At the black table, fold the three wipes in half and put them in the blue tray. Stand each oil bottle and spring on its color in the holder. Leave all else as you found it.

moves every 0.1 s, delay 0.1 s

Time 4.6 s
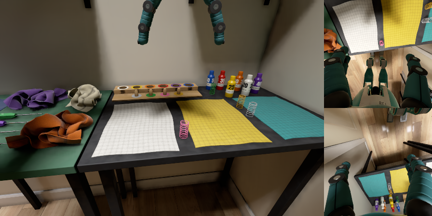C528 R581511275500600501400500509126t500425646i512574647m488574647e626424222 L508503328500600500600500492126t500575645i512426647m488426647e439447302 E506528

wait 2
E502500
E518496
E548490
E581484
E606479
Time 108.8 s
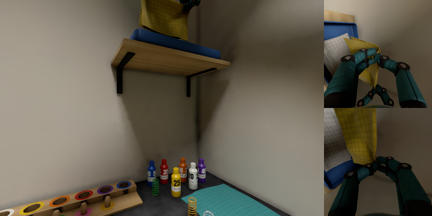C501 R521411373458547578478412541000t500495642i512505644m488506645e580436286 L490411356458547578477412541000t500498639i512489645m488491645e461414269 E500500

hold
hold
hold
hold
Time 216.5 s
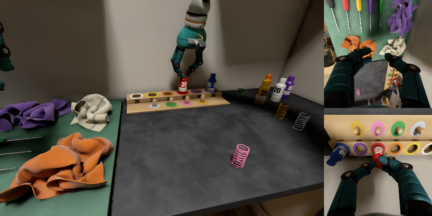C528 R521533376494596527403500476008t500487645i512510646m488514646e581475311 L440513301493594534483466592030t500524645i512476646m488477646e380442247 E486529

R500504500
R500503500
hold
hold
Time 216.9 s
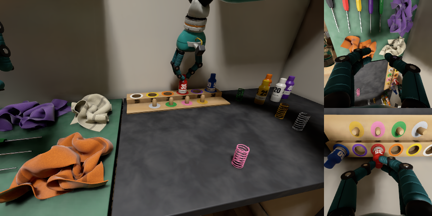C528 R521535376494596527403500476008t500487645i512510646m488514646e581476311 L440513301493594534483466592030t500524645i512476646m488477646e380442247 E486529

hold
R500501500t500504498i500498499m500496498
R500502500t500499500i500499500m500499500
Rt500499500i500502500m500502500
Rt500498500i500503500m500503500
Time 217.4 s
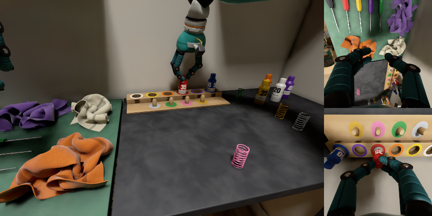C528 R521535376493596527403500476010t500485645i512510646m488514647e581476311 L440513301493594534483466592030t500524645i512476646m488477646e380442247 E486529

Rt500497500i500505500m500504500
Rt500492500i500511500m500508500
hold
Rm500504500
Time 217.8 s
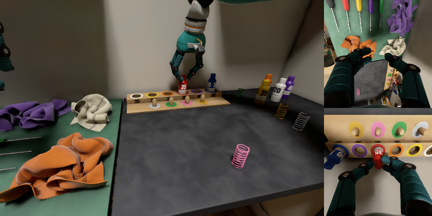C528 R521536376494596527403500476018t500482645i512515646m488518647e581476311 L440513301493594534483466592030t500524645i512476646m488477646e380442247 E486529

hold
hold
R500497500
R500494500
R500491500
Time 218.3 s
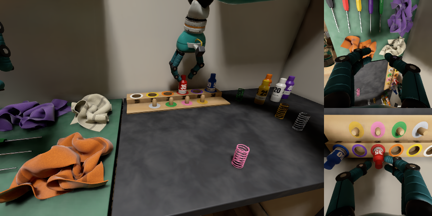C528 R521535376494596527403500476028t500477645i512522646m488522647e581476311 L440513301493594534483466592030t500524645i512476646m488477646e380442247 E486529

R501491500
R501491500
R501491499
R506491497
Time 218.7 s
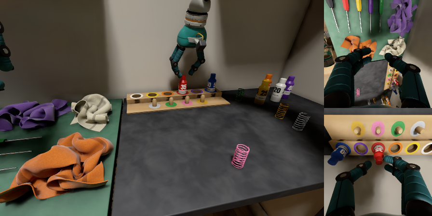C528 R521532376494596527403500476028t500477645i512522646m488522647e581474311 L440513301493594534483466592030t500524645i512476646m488477646e380442247 E486529

R513492495
R522494493
R529495491
R531498492
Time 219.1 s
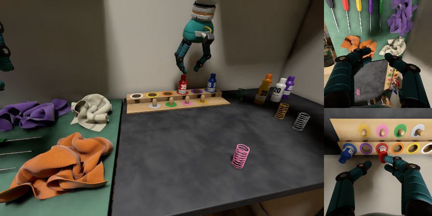C528 R527528374494596527403500476028t500477645i512522646m488522647e587473310 L440513301493594534483466592030t500524645i512476646m488477646e380442247 E486529

R530499493e526493488
R530500494
R531500494
R533501494
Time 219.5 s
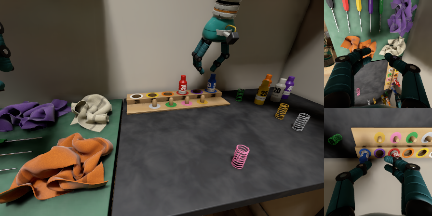C528 R540527371493596527403500476028t500477645i512522646m488522647e599470304 L440513301493594534483466592030t500524645i512476646m488477646e380442246 E486529

R533500495
R533500495
R533500495
R533500495
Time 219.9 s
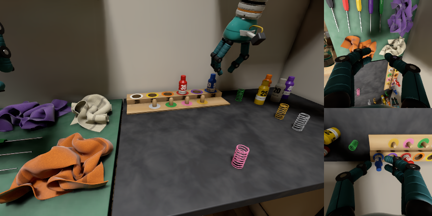C528 R554528369493596527403500476028t500477645i512522646m488522647e609468298 L440513301493594534483466592030t500524645i512476646m488477646e380442247 E486529

R534501496
R536501495
R536501495
R535502496
